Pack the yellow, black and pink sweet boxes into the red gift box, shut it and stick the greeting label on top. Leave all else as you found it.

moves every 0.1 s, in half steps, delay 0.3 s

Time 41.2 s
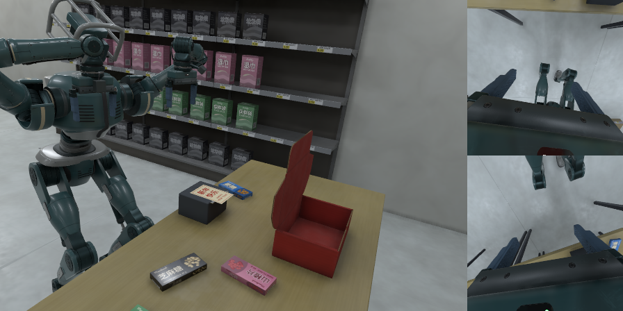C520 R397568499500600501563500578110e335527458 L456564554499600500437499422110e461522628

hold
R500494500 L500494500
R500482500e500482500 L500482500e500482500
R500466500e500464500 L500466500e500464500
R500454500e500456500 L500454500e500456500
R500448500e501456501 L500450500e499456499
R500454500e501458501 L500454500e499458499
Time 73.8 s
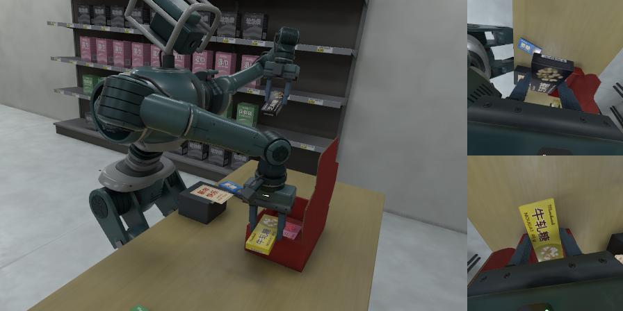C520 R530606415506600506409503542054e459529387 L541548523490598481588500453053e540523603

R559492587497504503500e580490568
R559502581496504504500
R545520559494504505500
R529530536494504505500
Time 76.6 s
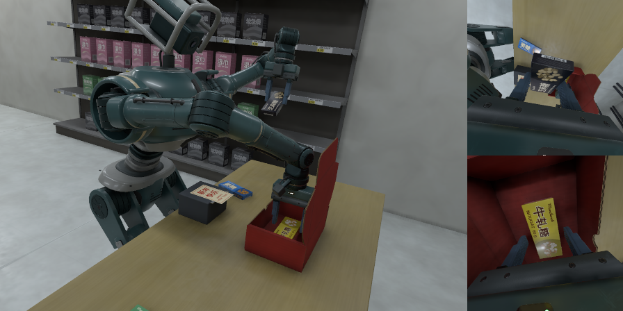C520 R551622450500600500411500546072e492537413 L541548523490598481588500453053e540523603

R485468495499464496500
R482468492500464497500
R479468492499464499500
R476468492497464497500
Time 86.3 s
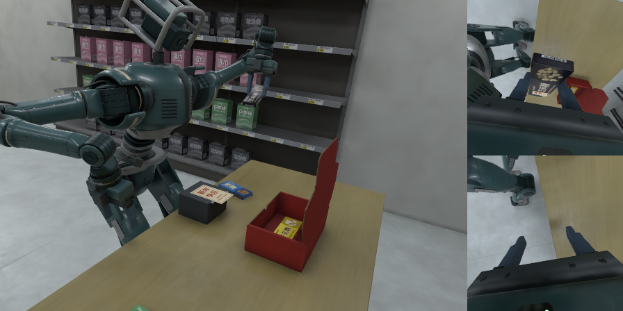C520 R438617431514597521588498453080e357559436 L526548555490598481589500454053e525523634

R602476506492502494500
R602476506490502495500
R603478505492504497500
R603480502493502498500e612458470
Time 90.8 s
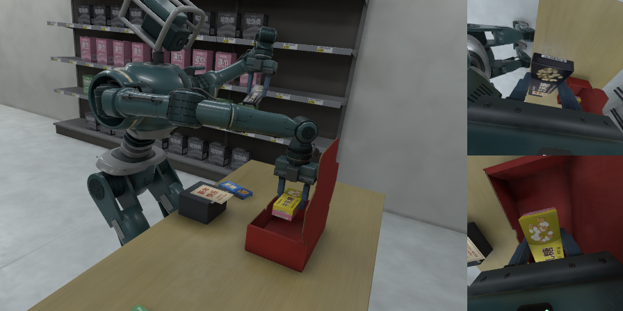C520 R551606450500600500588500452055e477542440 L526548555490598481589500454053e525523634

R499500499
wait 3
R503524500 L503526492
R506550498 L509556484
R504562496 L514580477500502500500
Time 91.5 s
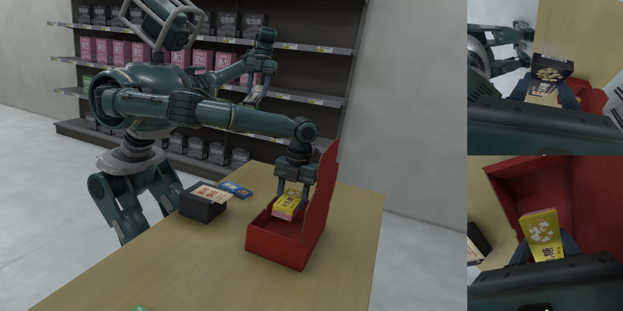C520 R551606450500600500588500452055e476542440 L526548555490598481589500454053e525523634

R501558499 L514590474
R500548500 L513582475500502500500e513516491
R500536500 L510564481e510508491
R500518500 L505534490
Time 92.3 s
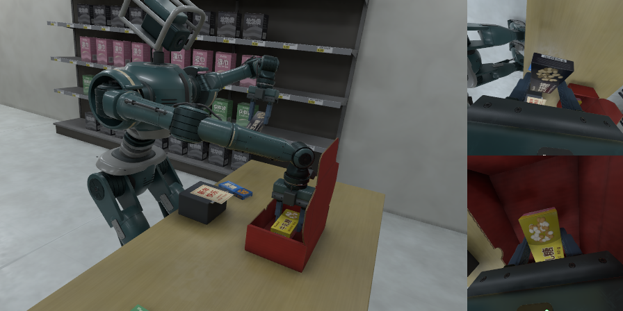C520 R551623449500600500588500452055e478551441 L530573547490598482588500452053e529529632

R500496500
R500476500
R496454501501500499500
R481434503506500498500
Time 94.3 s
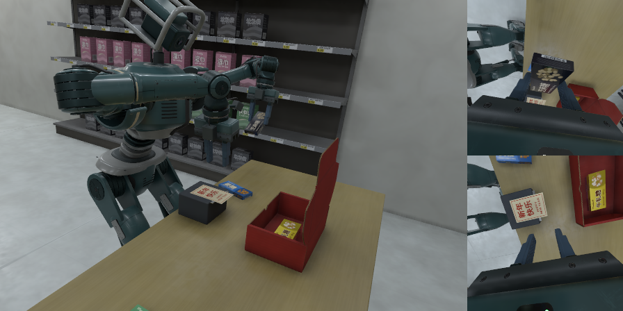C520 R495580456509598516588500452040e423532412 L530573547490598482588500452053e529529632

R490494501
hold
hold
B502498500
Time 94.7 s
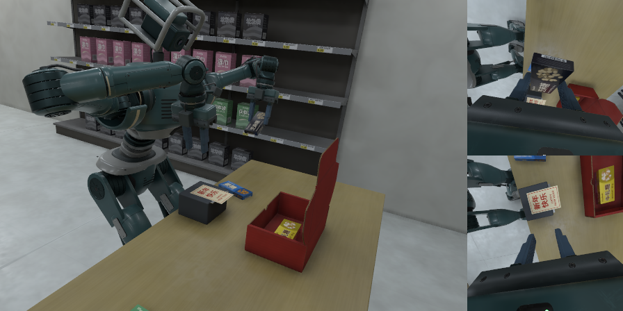C520 R482573458510598518588499452040e412533411 L530573547490598482588500453053e529529632

B507492500
B514485500
B520478500
B525472500
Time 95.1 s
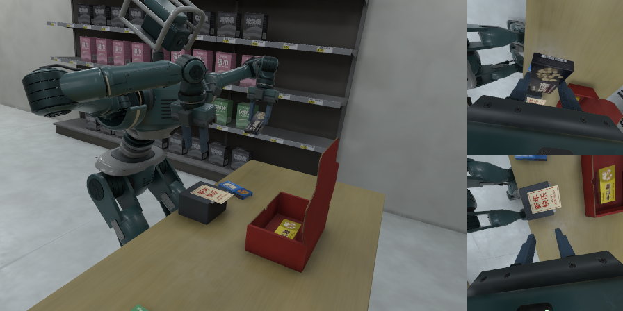C520 R482573457510598518588500452040e412533411 L530573547490598482588500452053e530529632

B527469501
B528469501
B526472500
B522476500
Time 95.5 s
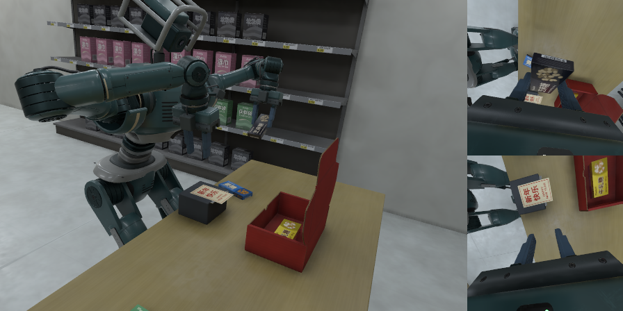C520 R485573446510598518588500452040e415533399 L533573535490598482588500452053e532529620

B517482500
B510488500
hold
hold
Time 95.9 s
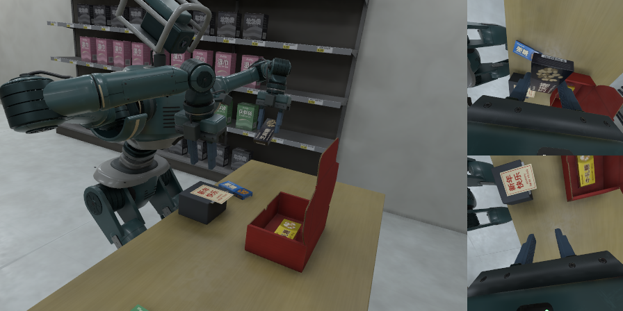C520 R489573429510598518588500453040e419533382 L537573519490598482588500453053e536529603

hold
hold
hold
hold
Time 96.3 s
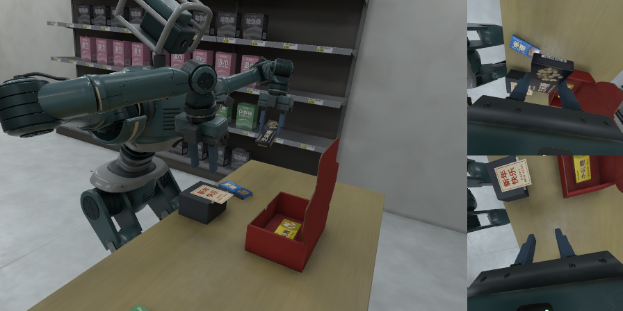C520 R490573425510598518588500453040e420533378 L538573515490598482588500453053e537529599

hold
L504512475497500503509
L512524447494502505500
L517534423491502508500
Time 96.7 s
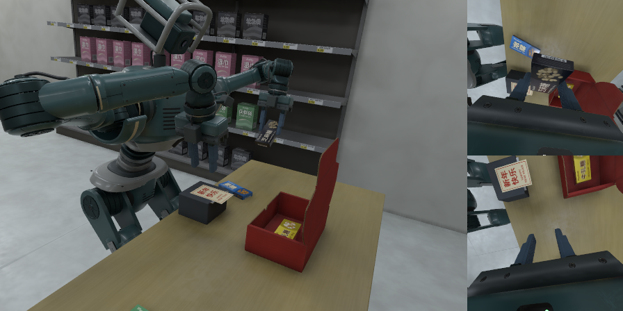C520 R490573425510598518588500453040e420533379 L538573515490598482588500453053e537529600

L518540409487500509500
L518544403485500508500
L520544402484500509500e532510428
L520544402484500509500
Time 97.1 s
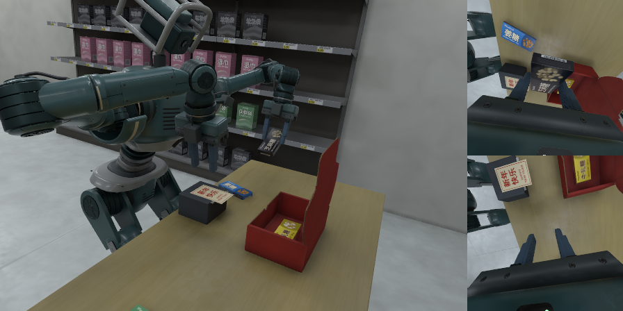C520 R490573425510598518588500452040e420533379 L541579502485596477588502452054e542529592

L520546402483500507500
L521544401480500507500
L521540401480500507500
L523540399480500507500
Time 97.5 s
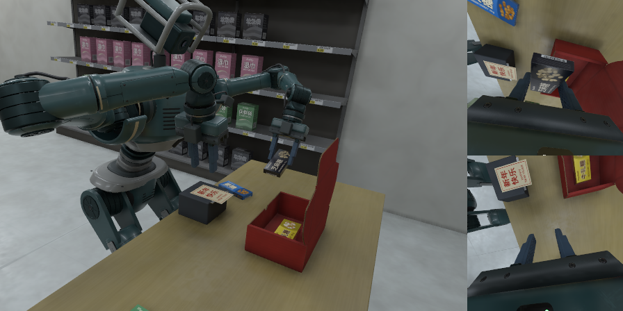C520 R490573425510598518588500453040e420533379 L544587483479593468587503452054e550531576

L524540404480498507500
L517542426481498506500
L511540452483498505500
L506524476489498502500
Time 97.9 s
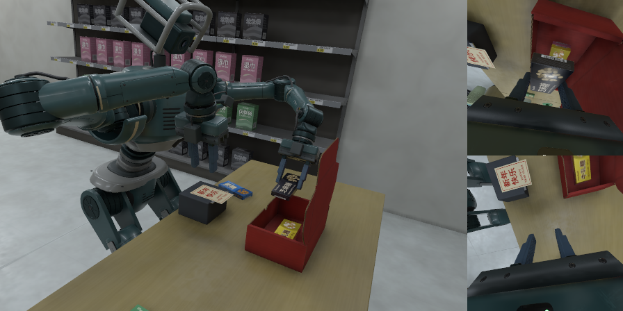C520 R490573425510598518588500452040e420533379 L549598459473585454587502451054e554540560

L502508493
hold
hold
hold
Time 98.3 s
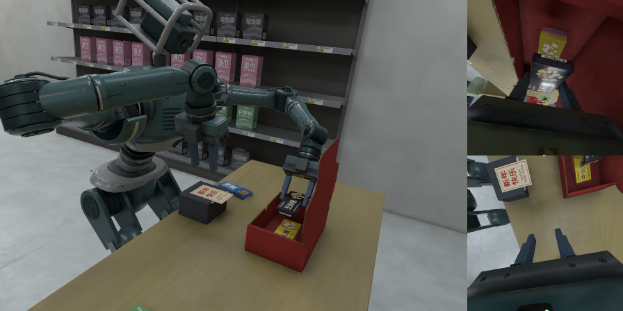C520 R490573425510598518588500453040e420533379 L551605450471579446588500452054e555549553

R522500491 L495506494
R546500480 L491514487
R570498470 L494536490e501510483
R584496462 L497554497
R590496460 L499556501
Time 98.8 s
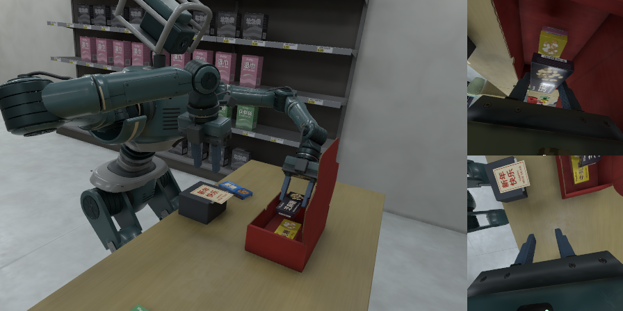C520 R493573424510598518588500453040e421533379 L551606449471579446588499452054e555550553

R590494460e569488514 L499550501
R590494460e568482520 L500538500
R589492458e571488522 L500528500
R587490457 L500516500
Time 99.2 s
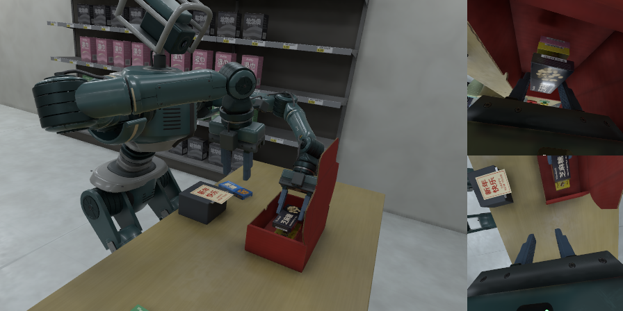C520 R512572416509598519588501453040e434531380 L550617448471579446588500453054e555554550

R588488454 L500504500500500500518
R585486457
R580488461
R561504472
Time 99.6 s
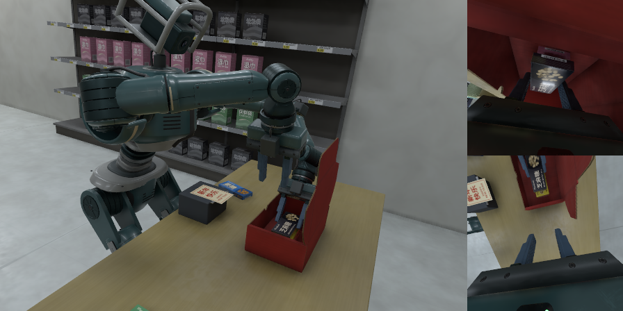C520 R531570407509598519588501453040e450529385 L550622448471579446588499453054e554557549

R539518487 L500496500
R519514494 L500474500
R506504498 L501448501
L506424513504500499500
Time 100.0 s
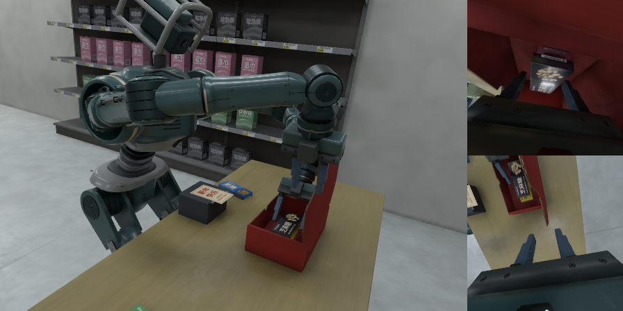C520 R546570400509598519588501453040e466529393 L550622448471579446588500453072e554557549

R500500500 L513410526510500496500
L521412545512500495500
L530420561513500494468
L537426569515500492500e492444542
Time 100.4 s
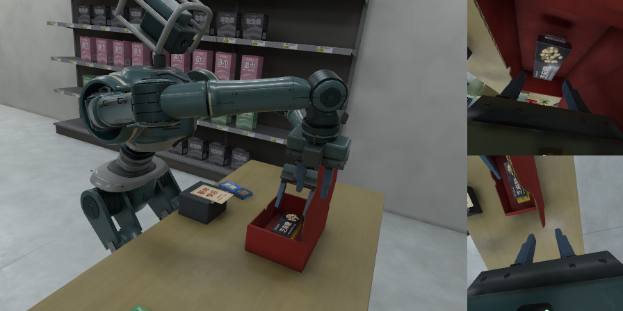C520 R548571399510598519588500453040e468530394 L551609450472580448588500452072e555552551

L541426568516500491500
L549424558517500493500
L558422547519500491500
L569426535519500491500
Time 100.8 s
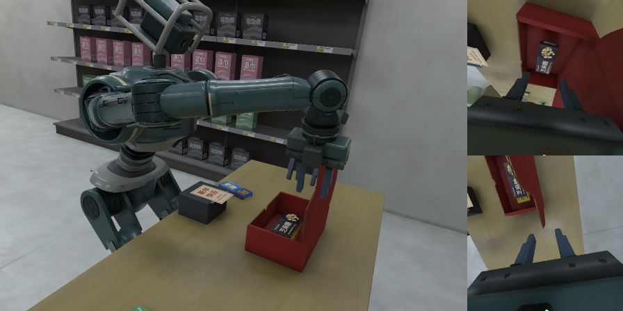C520 R548571399510598519588500453040e468530394 L558591463477587456588500453056e554539560

L578436527519500491500
L587450522516500491500
L585466518516500491500
L566494511516500491500
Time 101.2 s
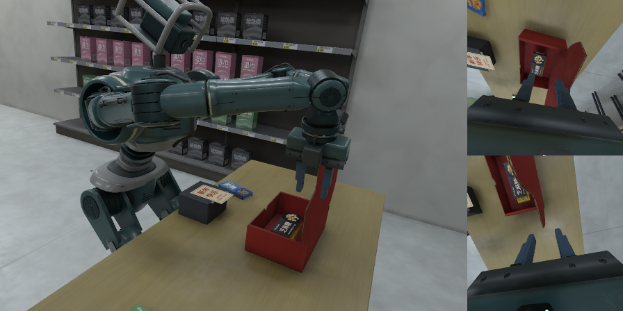C520 R548571399510598519588500453040e468530394 L572575473483593468588500453040e552530561

L542516505515500492500
L520518501
L507508499
hold
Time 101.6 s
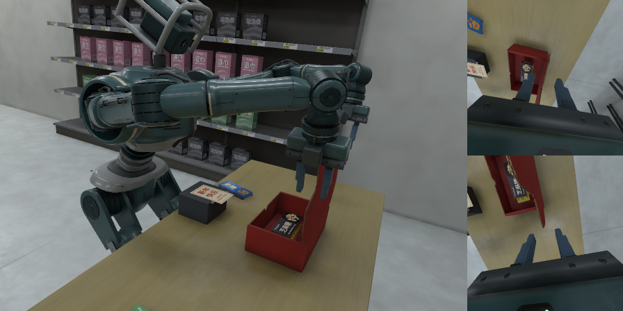C520 R548571399510598519588500453040e468530394 L587569476488597478588500453040e551527550

hold
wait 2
R500500503
hold
hold
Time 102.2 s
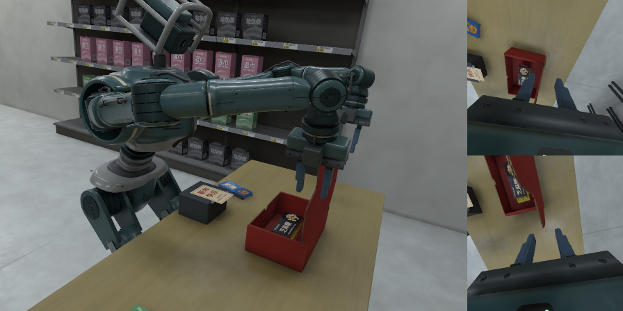C520 R548571399510598519588500453040e468530394 L589571476490598482588500452040e551527547

hold
R506518510 L498520494500502500500
R514538522499498501500 L496540487
R516552524 L496552487501502499500
R512554519 L495552488
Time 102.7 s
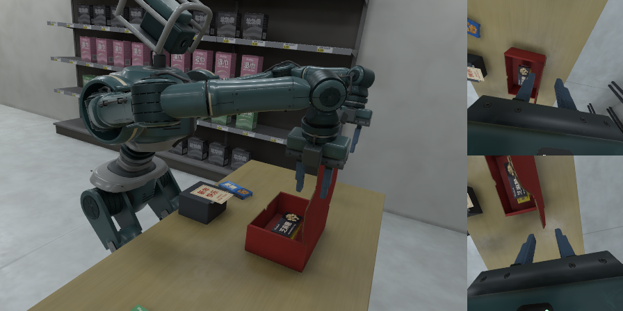C520 R548571400510598519588500453040e468530394 L589571476490598481588500453040e551527547

R506550513 L495546491
R504544510501500499460 L496540493500500500460
R502526506 L499524496
hold
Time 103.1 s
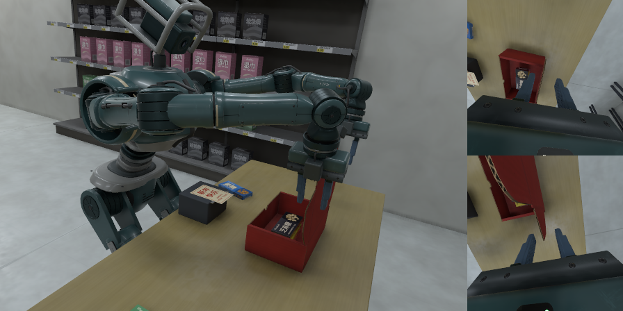C520 R551581404509598518588500453040e470534395 L588581473490598482587500451040e552532546

hold
hold
hold
Le497492500
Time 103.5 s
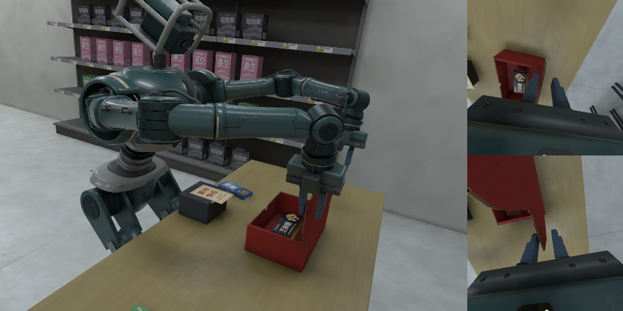C520 R551587406510598519588500453021e471537394 L588587472490598482587500451021e553534546

R499500501500504500500 L497500500500496500500
R497500503499510499500e493490495 L496500501499490501500
R494500505499518499500 L491500502499480501500
R493500507500526500500 L489500502499472501500
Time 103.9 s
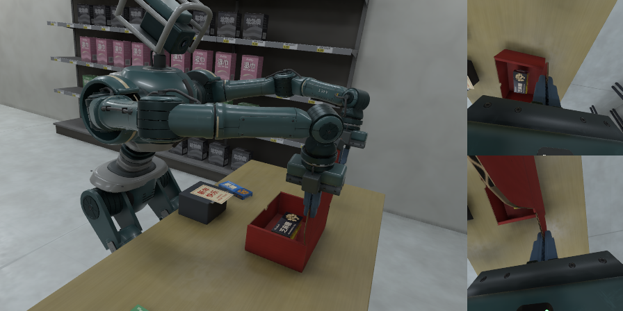C520 R551587406510598519588500453002e471537394 L588587472490598482587500451002e552533546

R490500509500532500500 L486500502499468501500
R489500512499536499500 L483500502499466501500
R491500514499536499500 L483500502497464500500
R491500514499536499500 L482500500497464500500
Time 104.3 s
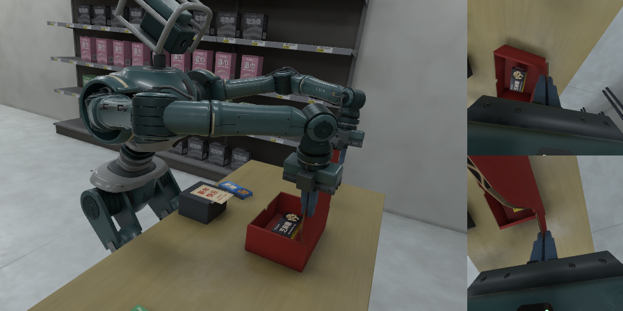C520 R550587406512598518583500444002e468536393 L587587473492598481592500461002e552532549

R491502516499538499500 L480500499497464500500
R491502516499538499500 L480500499497462500500
R492502518499536499500 L480500496497464500500
R492502518500536497500 L480500496496464498500
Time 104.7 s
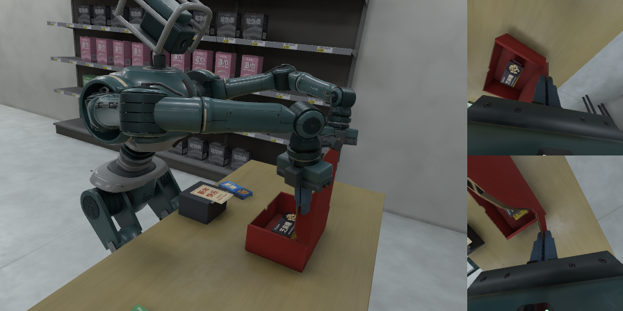C520 R547587409517598513563499422002e463534390 L583587474499598479599499490002e552529554

R493502519499536496500 L479500495496464498500e493478504
R493502519499536496500 L481500493496466498500
R493502519499534496500e496480504 L479500492496466498500
R495502521499534496500 L479500492495464497500
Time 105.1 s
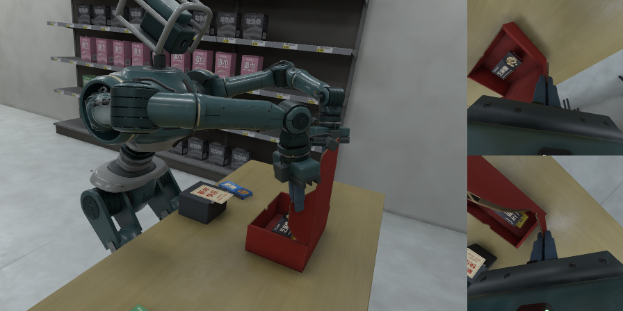C520 R545588412522597507538498408002e460532388 L579587474507597478598497519002e551526558

R496502522499534493500 L479500492495466497500
R496504522499534493500 L479500492493466495500
R494504524498534491500 L478502490492466494500
R494506524499534490500 L477502489492468494500
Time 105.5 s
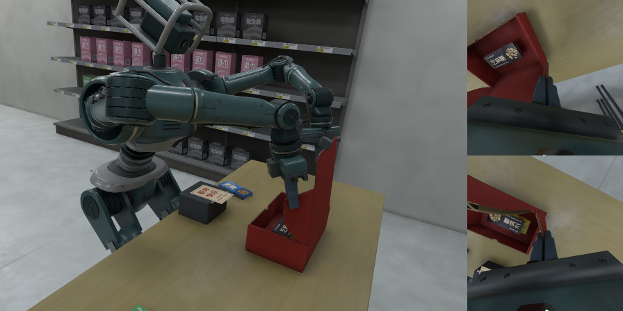C520 R543588416526596500511497401002e459528389 L575588474515597479589496545002e549522558

R496506522499532490500 L478502487490468495500
R497506524498532489500 L478504487489468494500e490476485
R497508524498532486500 L479504489488470492500
R497508524499530484500 L478504487486470491500
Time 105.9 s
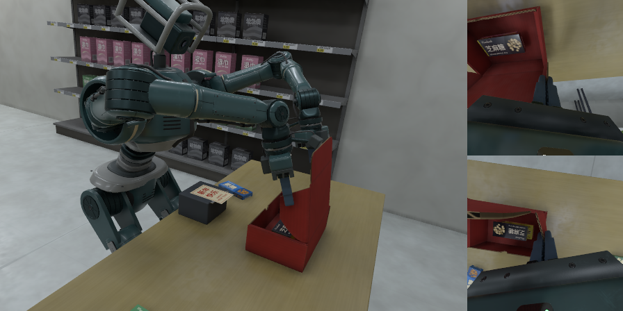C520 R542589420531595492484497401002e458526390 L571589473524595479573496568002e548518557

R497510524499530484500 L478506487486472491500
R497514524497528481500e515490514 L478510487485474489500
R493520522493520477500e512492511 L476516494483480481500e498498486
R486524520489510472500 L475520499483490475500e506512492
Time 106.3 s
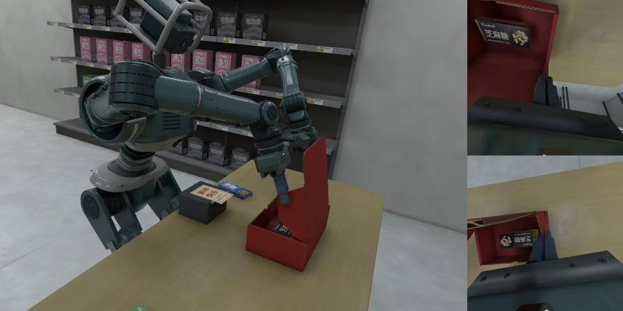C520 R541590424537591482458499409002e460524391 L567590472535591479553499585002e546514554

R482528519485502471500 L474524501482498471500
R483532517481498469500 L476526503482502468500
R485534516481498469500 L476528503482504468500
R486534515481498469500e536530513 L477528502482504468500
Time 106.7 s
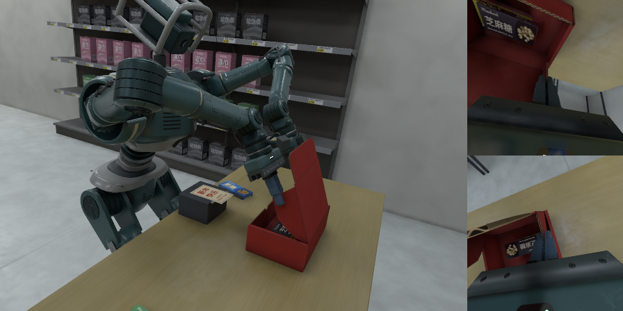C520 R538594427549582471443505418002e461523392 L563594472551582476538504593002e545514551

R488534513481498469500 L480528499483504469500
R489532512482498473500 L483528499485506471500e510544454
R494526511486498481500 L486520496489506478500
R497518511491498487500 L488512495492504485500
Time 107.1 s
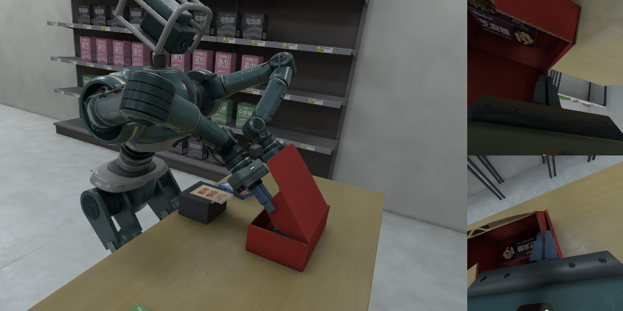C520 R535601430567564462444509417002e466529393 L559601474569564466538508592002e548520546

R500510508
hold
R502502506496496501500
hold
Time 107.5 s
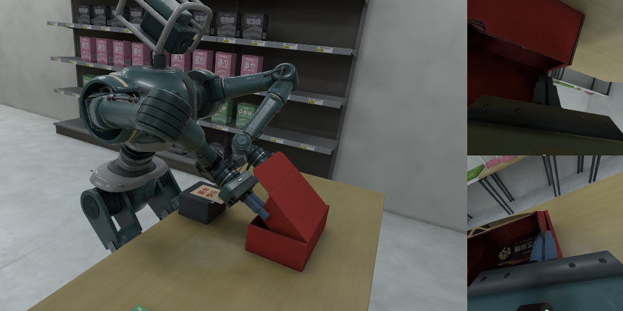C520 R533606431576549457446510417002e472537395 L557606475578549461539510591002e550529539

L495496491501506499500
hold
hold
R502502506499498501528
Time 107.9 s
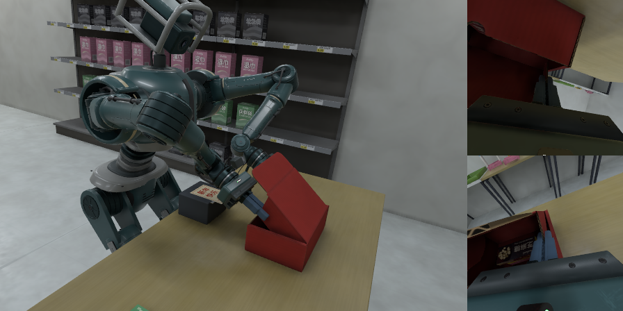C520 R532606431577547457446511416002e472537395 L557606475579547461539510591002e550529538

hold
hold
R498500504
R482490510
R466480519501498501509
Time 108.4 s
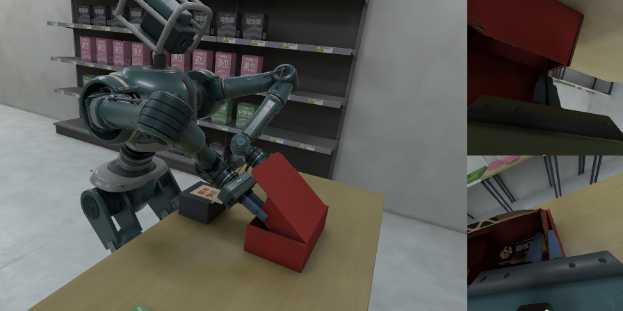C520 R532606431577547457447511416018e472537395 L556606475578548460541510591002e550529538

R462478520512496505500
R466482516525494510500e452476470
R475488509532492512500e434476462
R484492501535492512500e422484457
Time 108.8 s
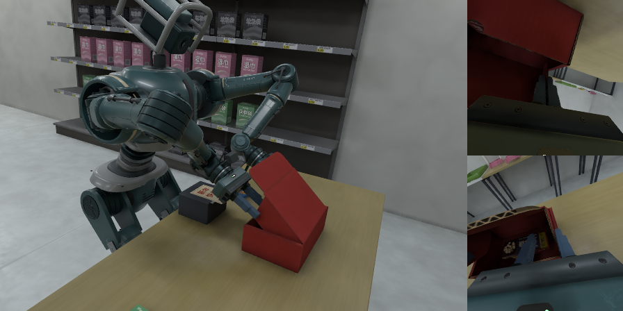C520 R527604434577549459448511416040e472537395 L556606474578548459542510590002e550529539

R488494492538494512500e414490461 L500500500
R489496488538496512500
R491494487536498511500
R493494483538500509500e415524471
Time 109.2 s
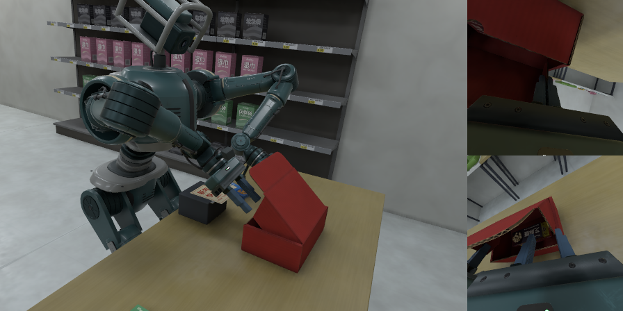C520 R523601436574563476450527417040e458532387 L556606474577548459542510590002e550529539

R493494483538500509500e419528476
R493494483536502508500e430516485
R492494485538502506500e441508494
R492494488538502506500
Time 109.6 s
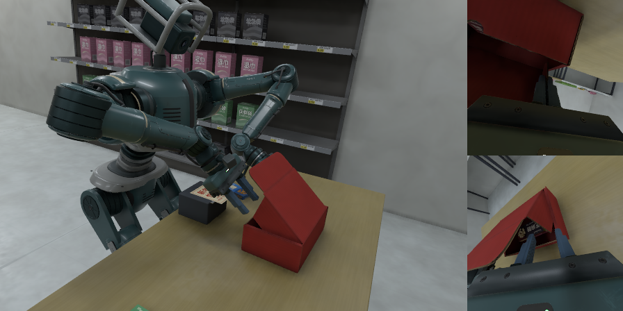C520 R521600432568573497448545427040e439534380 L556606474578548459542510590002e550529539

R492492488537504505500
R492494491537504505500
R495494494538502504500
R495492497538502501500
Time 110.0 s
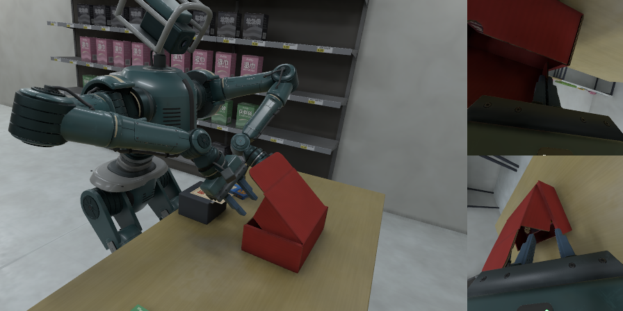C520 R519598429565575515445559441040e425536378 L556606474578548459542510590002e550529539

R495490497538504501500
R496488496538502501500
R497486497538500501500
R499484499537500499500
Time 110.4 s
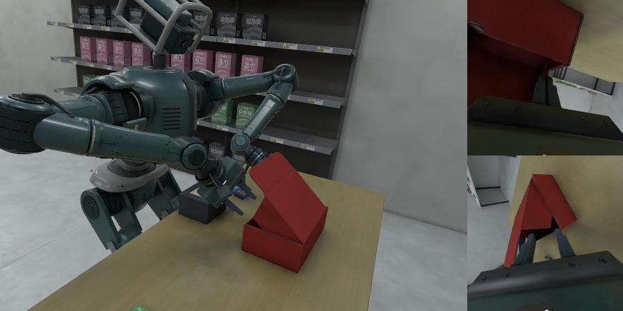C520 R518596428564568536442574465040e417540377 L556606474578548459542510590002e550529539

R501482499537498499500
R503480497538496498500
R504480499538496498500
R506480500537494496500
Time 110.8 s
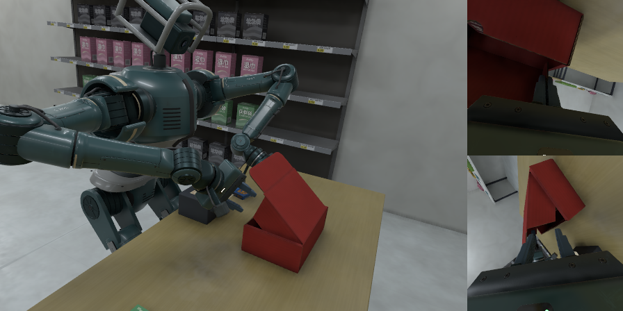C520 R518592427565555553442580487040e411545377 L556606474578548459542510590002e550529539

R505478503537492496500
R507478505537490496500
R508480506536486495500
R508482509534484496500
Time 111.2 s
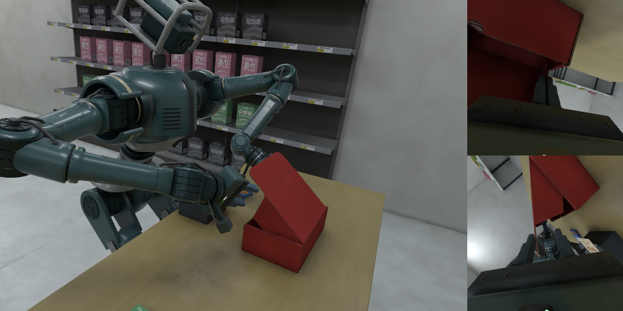C520 R519588426563536569443582509040e411551377 L556606474578548459542510590002e550529539

R508484515533482495500
R507488517529482496500
R505492514521484497500
R504494510514490498500
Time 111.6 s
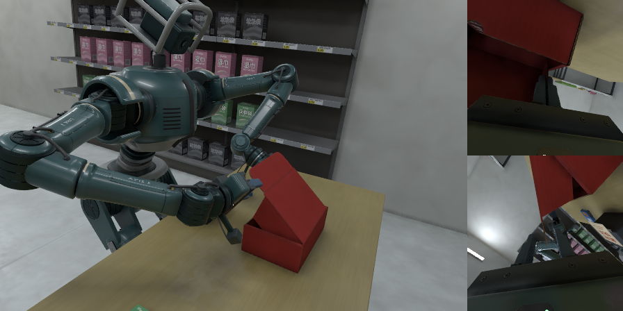C520 R521584428555514582444579524040e416556377 L556606474578548459542510590002e550529539

R501498504507494499500
R500498503503498500500
R500500500
hold
